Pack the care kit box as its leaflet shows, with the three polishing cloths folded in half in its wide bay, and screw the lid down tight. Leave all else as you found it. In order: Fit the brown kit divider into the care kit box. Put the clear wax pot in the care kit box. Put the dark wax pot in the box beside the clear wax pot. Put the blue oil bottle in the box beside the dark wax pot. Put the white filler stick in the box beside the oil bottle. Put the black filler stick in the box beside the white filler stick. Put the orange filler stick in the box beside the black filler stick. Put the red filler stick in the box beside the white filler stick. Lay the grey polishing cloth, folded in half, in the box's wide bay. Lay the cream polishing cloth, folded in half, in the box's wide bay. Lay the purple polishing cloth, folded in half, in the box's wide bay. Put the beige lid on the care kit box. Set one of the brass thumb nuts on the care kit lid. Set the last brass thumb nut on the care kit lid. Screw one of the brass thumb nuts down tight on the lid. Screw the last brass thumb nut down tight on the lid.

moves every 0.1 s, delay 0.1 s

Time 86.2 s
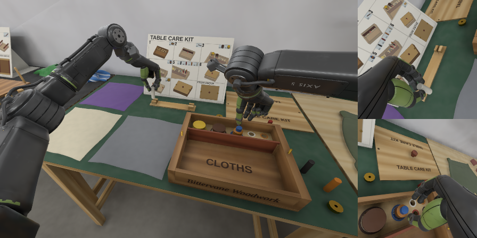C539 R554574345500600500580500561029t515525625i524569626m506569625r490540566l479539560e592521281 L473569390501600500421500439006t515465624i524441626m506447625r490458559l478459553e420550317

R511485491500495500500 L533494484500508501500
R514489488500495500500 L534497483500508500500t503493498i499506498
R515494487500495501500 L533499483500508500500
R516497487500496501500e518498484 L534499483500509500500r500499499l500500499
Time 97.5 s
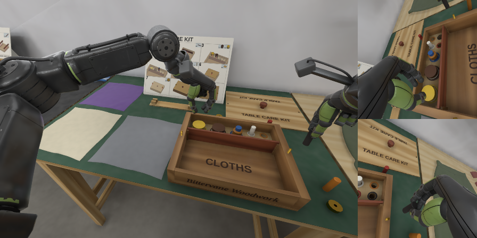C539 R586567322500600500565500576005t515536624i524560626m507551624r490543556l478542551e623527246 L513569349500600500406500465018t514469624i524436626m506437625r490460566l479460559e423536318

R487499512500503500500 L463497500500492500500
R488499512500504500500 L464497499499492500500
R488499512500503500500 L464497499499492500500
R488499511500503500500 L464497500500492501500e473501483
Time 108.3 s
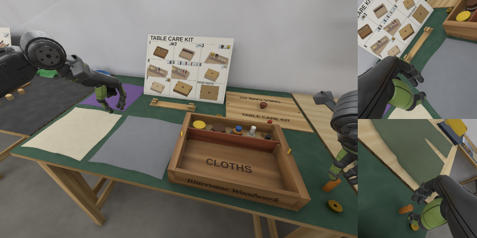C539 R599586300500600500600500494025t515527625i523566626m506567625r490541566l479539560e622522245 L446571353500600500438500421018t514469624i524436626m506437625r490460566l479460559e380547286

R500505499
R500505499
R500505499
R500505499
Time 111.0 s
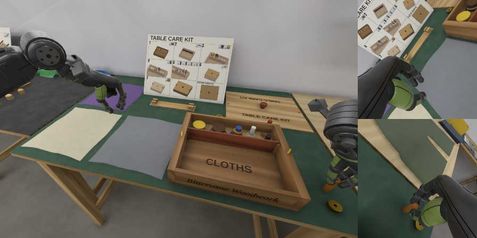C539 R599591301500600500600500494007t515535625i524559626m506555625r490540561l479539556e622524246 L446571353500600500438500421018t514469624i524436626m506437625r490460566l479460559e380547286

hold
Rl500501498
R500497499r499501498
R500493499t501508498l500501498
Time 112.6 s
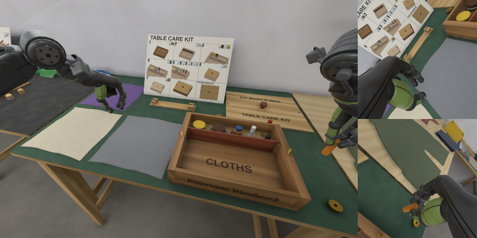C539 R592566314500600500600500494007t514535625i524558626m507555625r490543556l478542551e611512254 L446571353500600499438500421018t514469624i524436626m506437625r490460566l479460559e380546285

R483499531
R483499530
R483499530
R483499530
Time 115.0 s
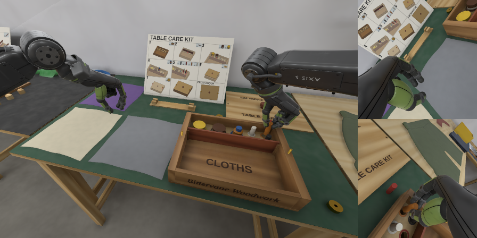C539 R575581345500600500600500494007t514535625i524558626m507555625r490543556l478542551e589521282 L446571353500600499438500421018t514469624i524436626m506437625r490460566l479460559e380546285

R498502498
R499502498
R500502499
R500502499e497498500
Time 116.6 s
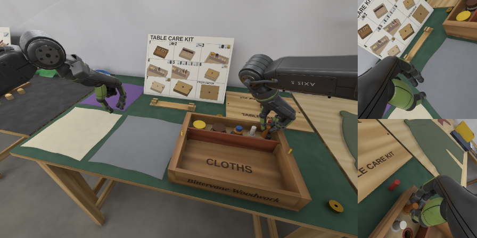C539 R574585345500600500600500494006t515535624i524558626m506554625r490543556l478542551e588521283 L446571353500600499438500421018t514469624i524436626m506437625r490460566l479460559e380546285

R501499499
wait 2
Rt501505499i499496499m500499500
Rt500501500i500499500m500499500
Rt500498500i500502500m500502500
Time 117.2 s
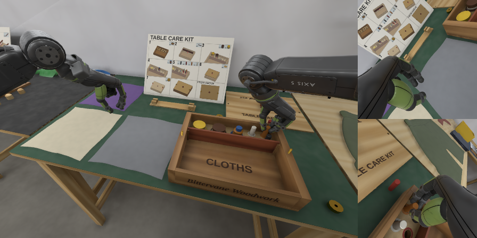C539 R574585345500600500600500494006t515535624i524558626m506554625r490543556l478542551e588521283 L446571353500600499438500421018t514469624i524436626m506437625r490460566l479460559e380546285

Rt500496500i500504500m500504500
Ri500504500m500505500
Rt500497500i500503500m500504500
R501499499t500499500m500503500
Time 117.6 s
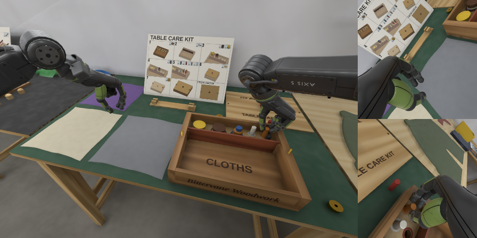C539 R574585345500600500600500494013t515531625i524562626m506557625r490543556l478542551e588521283 L446571353500600499438500421018t514469624i524436626m506437625r490460566l479460559e380546285

hold
Rm500503501
hold
R501499499
R501498499
hold
Rm500502501
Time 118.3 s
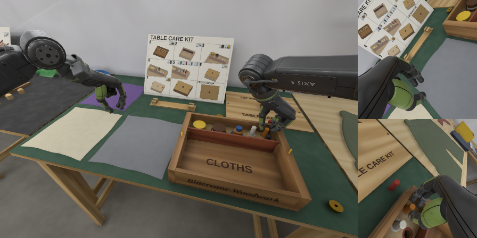C539 R574585345500600500600500494016t515530625i524563626m506560625r490543556l478542551e588521283 L447571353500600499438500421018t514469624i524436626m506437625r490460566l479460559e380546285

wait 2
R501495499t500498500i500502500m500507501r500500503l501498502
R501490499m500508500r500499504l500499503
R502484501t500499500m500505500r500498507l501498506
R505482504m501500499l500499504
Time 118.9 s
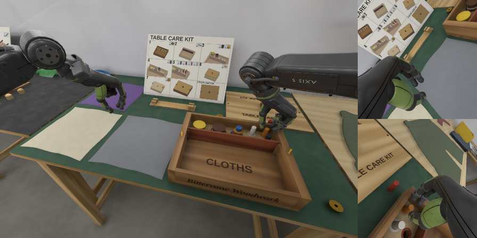C539 R574583345500600500600500495021t515529625i524565626m506565626r490542558l478541553e588520282 L447571353500600499438500421018t514469624i524436626m506437625r490460566l479460559e380546285

R509487509r500500504
R512494514r500500502l500500502
R514499516m500499500r500500502
R514499517
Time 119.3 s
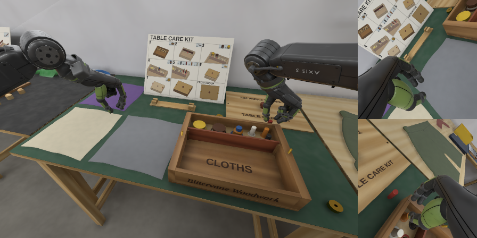C539 R577578350500600500600500494021t515529625i524565626m507566625r490541564l478540557e587520283 L446571353500600500438500421018t514469624i524436626m506437625r490460566l479460559e380546285

R514500516r500500502l500500501
R513501515
R510507511
R506513506l501499501
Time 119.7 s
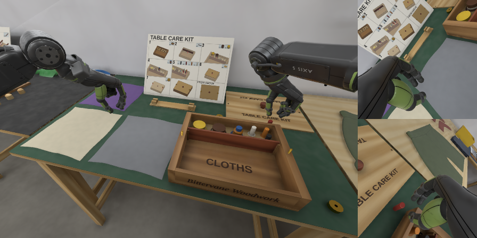C539 R583578357500600500600500494021t515529625i524565626m506565625r490541566l478540559e584524286 L446571353500600499438500421018t514469624i524436626m506437625r490460566l479460559e380546285

R503513502
R501508500
R500504498
hold
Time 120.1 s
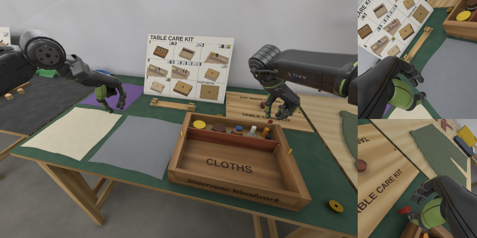C539 R586582358500600500600500495021t515529625i524565626m506565625r490541566l479539560e585525287 L448569351500600499439500421018t514469624i524436626m506437625r490460566l479460559e382544283

R501499499
hold
Rt500498500i500502500m500502500
R501501499
R501504499500500499500
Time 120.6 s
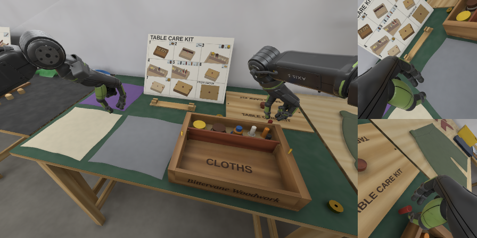C539 R584584359500600500600500494022t515529625i524566626m506565625r490541566l479539560e584527288 L446571353500600499438500421018t514469624i524436626m506437625r490460566l479460559e380546285

R501505498
R500505498
R501504499
R501504499
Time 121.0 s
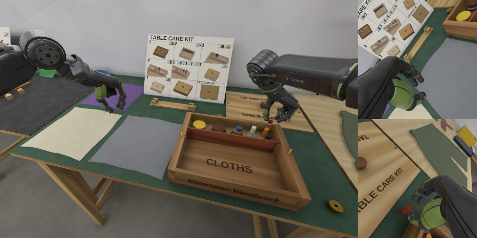C539 R584586359501600500600499494025t514527625i524567626m506567625r490541566l479539560e584528288 L446571353500600499438500421018t514469624i524436626m506437625r490460566l479460559e380546285

R501505499
R501505499
R501504499
R500504499
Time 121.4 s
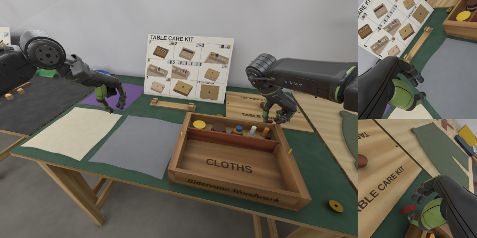C539 R585589359501600500600499494025t514527625i524567626m506567625r490541566l479539560e584529288 L446571353500600499438500421018t514469624i524436626m506437625r490460566l479460559e380546285

R500503499
hold
hold
R501499498
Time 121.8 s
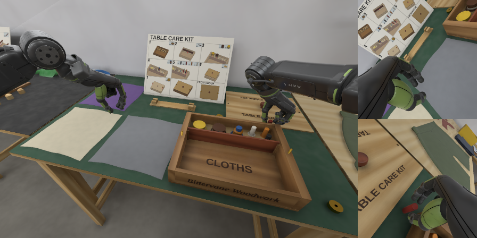C539 R585590359501600500600499494025t514527625i524567626m506567625r490541566l479539560e584530289 L446571353500600499438500421018t514469624i524436626m506437625r490460566l479460559e380546285

hold
R501499499
Rt501507500i500493500m500495500
hold
Ri499492499m500495500
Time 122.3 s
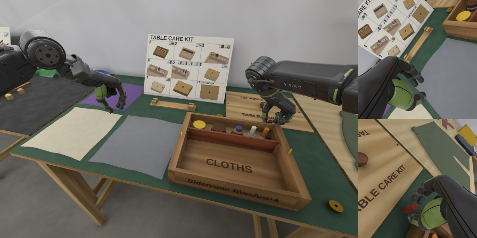C539 R585590359501600500600499494023t515528625i524566626m506566625r490541566l479539560e584530288 L446571353500600499438500421018t514469624i524436626m506437625r490460566l479460559e380546285

Rt500506500i499492499m500495500
Rt500505500i500493500m500495500
Rt500501500i500499500m500495500
Rt500500499m500494500
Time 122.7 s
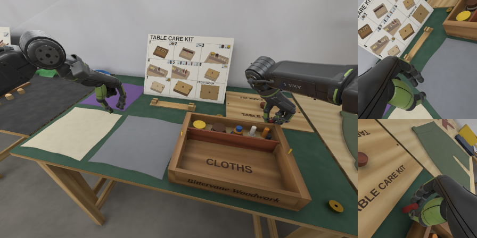C539 R585590359501600500600499494010t515534625i524558626m506559626r490541566l479539560e584530288 L446571353500600499438500421018t514469624i524436626m506437625r490460566l479460559e380546285

Rm500495500
Rm500494500
Rt501508498i499496499m500499499r500500499
Rt501511497i499495498m500499498r500500497l500500498
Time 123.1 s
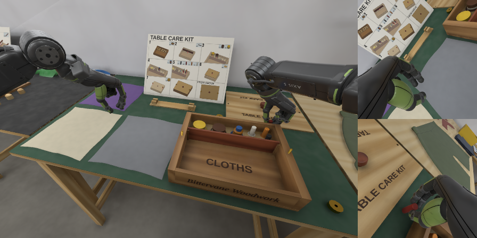C539 R585590359501600500600499494009t515532625i524559626m506554626r490541566l479539560e584530288 L446571353500600499438500421018t514469624i524436626m506437625r490460566l479460559e380546285

Rt501509498i499495499l500500497
Rm499497498r500500497
Rr500500497l501500497
Ri499494498r500500497
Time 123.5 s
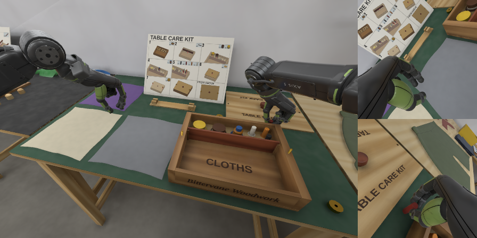C539 R585590359501600500600499494007t515535624i524559626m506555625r490541563l479539557e584530288 L446571353500600499438500421018t514469624i524436626m506437625r490460566l479460559e380546285

Rm500498499r500500497
Rm500499500l500501498
Ri499494498r499501498
hold
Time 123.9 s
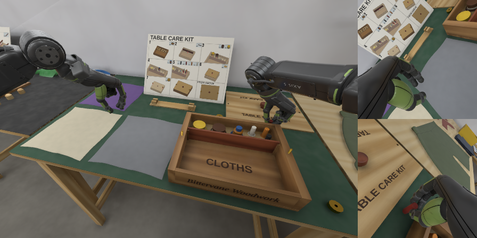C539 R585590359501600500600499494006t515535625i524558626m506553625r490540560l479539555e584530288 L446571353500600499438500421018t514469624i524436626m506437625r490460566l479460559e380546285

R501497499
R501493499
R500486499
R500479499
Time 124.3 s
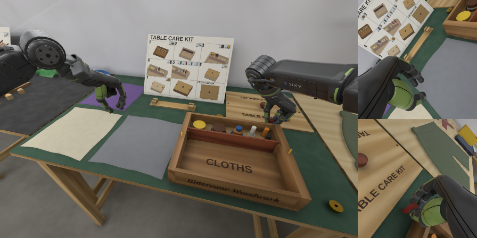C539 R585589359501600500600499494006t515535624i524558626m506554625r490541559l479540553e584529288 L446571353500600499438500421018t514469624i524436626m506437625r490460566l479460559e380546285

R500474499
R501472499
R499471497
R495472494500500501500
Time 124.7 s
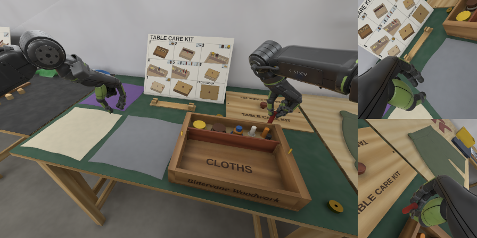C539 R585579359501600500600499494006t515535625i524558626m506554625r490541559l479540553e583525287 L446571353500600499438500421018t514469624i524436626m506437625r490460566l479460559e380546285

R490478490
R484488484
R480496481
R479498479
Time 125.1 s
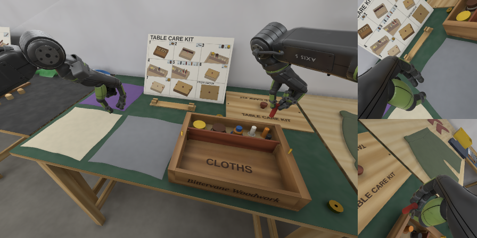C539 R580570355500600500600500495006t515535624i524558626m506554625r490541559l479540553e583520285 L446571353500600499438500421018t514469624i524436626m506437625r490460566l479460559e380546285

R479499480e499489494
R479499479
R479500480
R479502480e494490496
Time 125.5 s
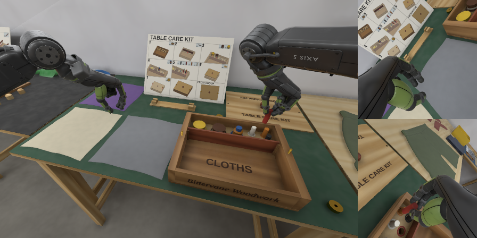C539 R570570346500600501600500495006t515535624i524558626m506554625r490541559l479540553e583515282 L446571353501600499438500421018t514469624i524436626m506437625r490460566l479460559e380546285

R482508483e492490497
R489516488e496498501
R495521494
R499520497
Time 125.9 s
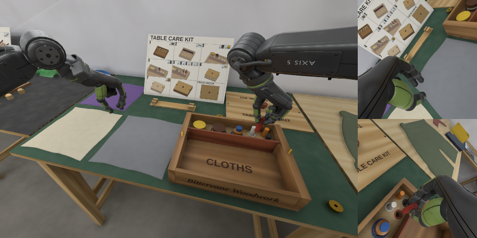C539 R562574340500600500600500495006t515535624i524558626m506554625r490541559l479540553e582512280 L446571353501600499438500421018t514469624i524436626m506437625r490460566l479460559e380546285

R500516499
R500511499
R500505499
hold
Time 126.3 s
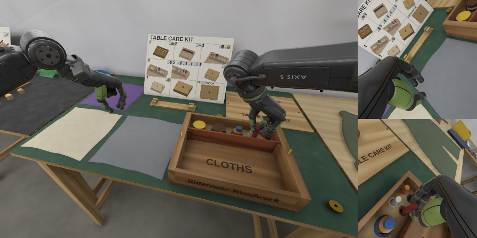C539 R562582339500600500600500494006t515535624i524558626m506554625r490541559l479540553e582515282 L447571353500600499438500421018t514469624i524436626m506437625r490460566l479460559e380546285

hold
R501499499
hold
R502500499
R503500499
R503500499
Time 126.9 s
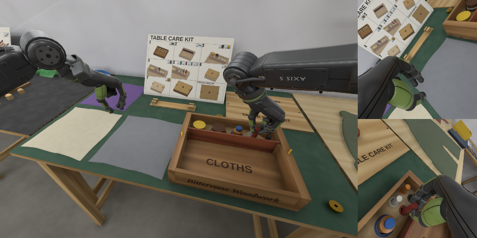C539 R562582339500600500600500494006t515535624i524558626m506554625r490541559l479540553e582516282 L446571353500600499438500421018t514469624i524436626m506437625r490460566l479460559e380546285

R502500499
R502501499
R501501499
R501501499
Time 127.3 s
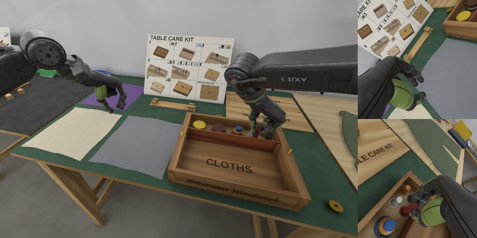C539 R563583339500600500600500494006t515535624i524558626m506554625r490541559l479540553e583516282 L446571353500600499438500421018t514469624i524436626m506437625r490460566l479460559e380546285

R501501499
R501501499
R501501499
R500502498
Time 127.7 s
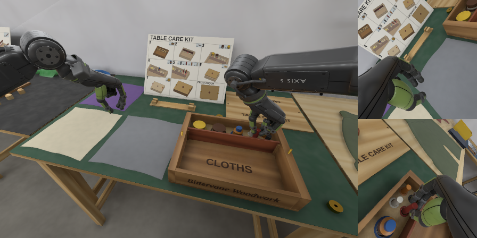C539 R563584339500600500600500494006t515535624i524558626m506554625r490541559l479540553e583516283 L447571353500600499438500421018t514469624i524436626m506437625r490460566l479460559e380546285

R500502498
R501501499
R501501499
R501501499
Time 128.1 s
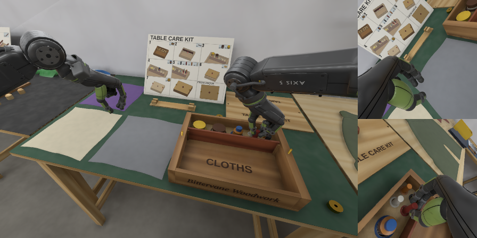C539 R563585339500600500600500494006t515535624i524558626m506554625r490541559l479540553e583517283 L446571353500600499438500421018t514469624i524436626m506437625r490460566l479460559e380546285

R501501499
R501501499
hold
hold
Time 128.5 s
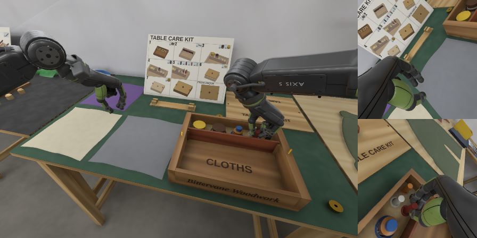C539 R563586339500600500600500494006t515535624i524558626m506554625r490541559l479540553e583517283 L446571353500600499438500421018t514469624i524436626m506437625r490460566l479460559e380546285

hold
Rt501504499i499497499m501500500
Rt501500500i500499500m500499500
Rt500498500i500502500m500502500
Rt500496500i500504500m500504500
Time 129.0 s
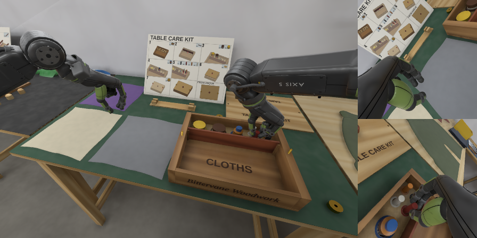C539 R563586339500600500600500494008t515534625i524559626m506554625r490541559l479540553e583517283 L446571353500600499438500421018t514469624i524436626m506437625r490460566l479460559e380546285

Rt500496500i500505500m500505500
Ri500504500m500505500
Rt500500499i500501500m500505500r500500502l500500502
Rt500501500
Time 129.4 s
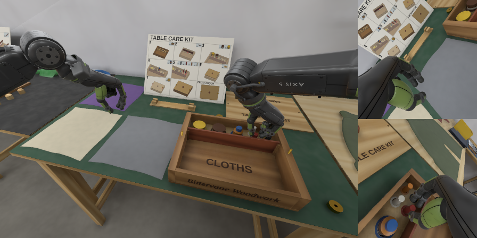C539 R563586339500600500600500494017t515530625i524564626m506559625r490541559l479540554e583517283 L446571353500600499438500421018t514469624i524436626m506437625r490460566l479460559e380546285

Ri499499499
Rt500501500r500500502l500500502
R500498499r500500502
Rr500500502
Rr500500502l500500502
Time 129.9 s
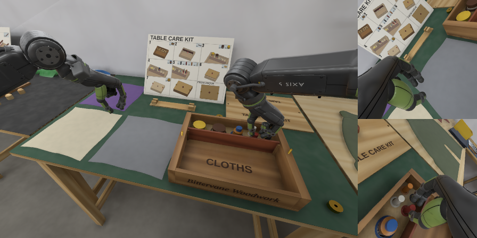C539 R563586339500600500600500494016t515531624i523563625m506562625r490541562l478540556e583517283 L447571353500600499438500421018t514469624i524436626m506437625r490460566l479460559e380546285

Rr500500502
Rr500500502
Rl501500501
Rr500499501
R501498499r500499501 Lt501512500i500489499m500488500
R501495499500498500500l500499501 L500499499t501515500i500486499m500485500
R501492499500496500500
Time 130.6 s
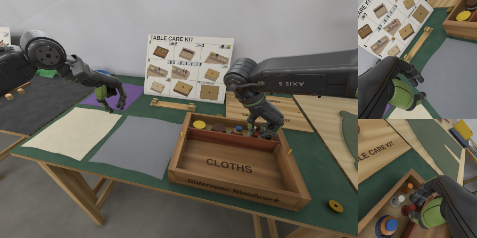C539 R563585339500600500600500494016t515532624i523563625m506562625r490540566l479540559e583517283 L446571353500600499438500421021t515471624i524435626m506435625r490460566l479460559e380546285

R501490499500495500500 L499499499500499499500i500494500
R501488499500493501500 L499499499
R500484499500491501500 L498499499499499499500
R500481499500490501500 L498499499499498499500
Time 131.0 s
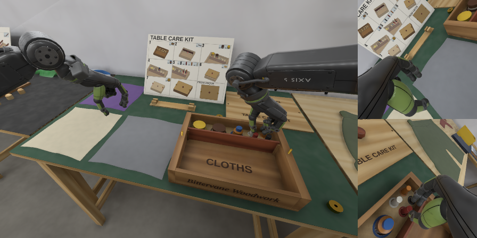C539 R563582339500600500600500503016t515532624i523563625m506562625r490540566l478539560e584515281 L446571353501600499439500421047t515484624i524422625m506422625r490460566l479460559e380546285

R499479499501488500500 L498500499
R494479499501487500500 L498500498499498499500
R487481499500486501500 L497501498499498499500
R482486500500486501500 L498502499499498499500
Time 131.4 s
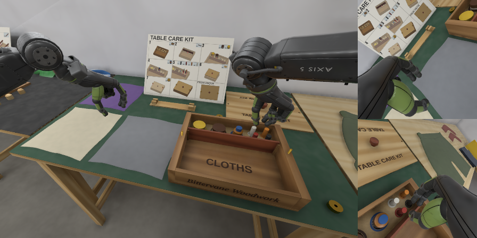C539 R561573339499600500598501520016t515532624i523563625m506562625r490540566l478539560e586511277 L445572353503600498441500419047t515484624i524422625m506422625r490460566l479460559e379547284

R478492500501486500500 L499504499
R477497500501486500500e492495500 L500505499
R476498499500485501500e492496501 L501505499
R476499499500485501500 L501505499
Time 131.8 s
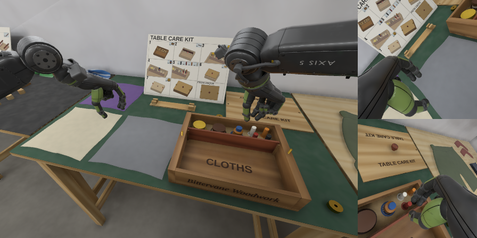C539 R552569340499600501591501541016t515532624i523563625m506562625r490540566l478539560e584509276 L444574353504600497442500418047t515484624i524422625m506422625r490460566l479460559e379548283

R476500500501486501500 L501505499
R476500500501486501500 L501506498
R476499500500486501500 L501506498
R476498500500485501500 L501505499
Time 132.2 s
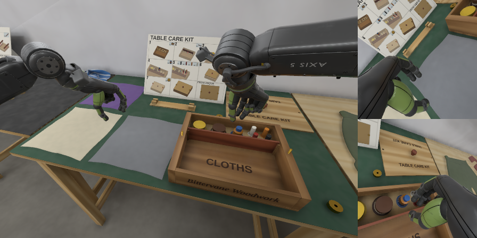C539 R541569340498600501580501560016t515532624i523563625m506562625r490540566l478539560e582508277 L444577353504600497443500418047t515484624i524422625m506422625r490460566l479460559e378548283

R476499500501485500500 L501505499
R476499499501486501500 L502506498
R476499499500486501500 L501506498
R476499500500485501500 L501505499
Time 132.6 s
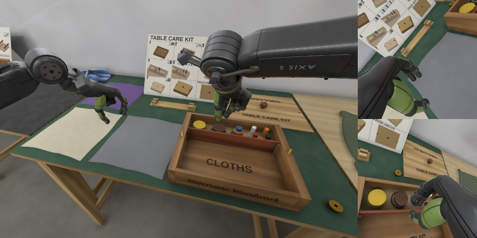C539 R530569340497600501564501577016t515532624i523563625m506562625r490540566l478539560e579509279 L444580352504600497442500418047t515484624i524422625m506422625r490460566l479460559e378549282

R476500500501485501500 L502505499
R476499500501486501500 L502506499
R477499499500486500500 L501506498
R476499500500486500500e491500503 L501505498
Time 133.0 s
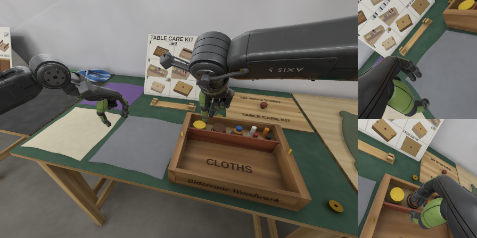C539 R519569341496600500546501589016t515532624i523563625m506562625r490540566l478539560e577510281 L445583352504600497442500418047t515484624i524422625m506422625r490460566l479460559e378550282

R476499500501485501500 L501505499
R476498500501485501500 L501505499
R477499499500486501500 L501505499
R476499500500486501500 L501506499
